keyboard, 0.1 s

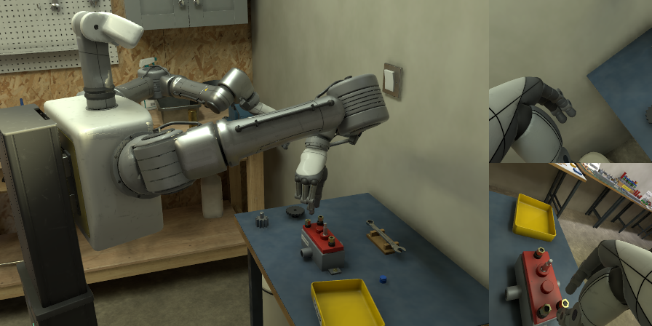R 161 573 1114, 1 100 0, -47 1 -88, 11, tips 15 31 134, 17 70 135, 7 47 79, -11 43 71. L 69 510 1416, 0 100 0, -96 0 -26, 67, tips 12 -9 134, 26 -92 136, 6 -93 136, -11 -44 71. Base. Camera 692, -1 37 93, 100 4 0

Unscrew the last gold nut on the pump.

R> a2 s1 e10 x1 L> x1
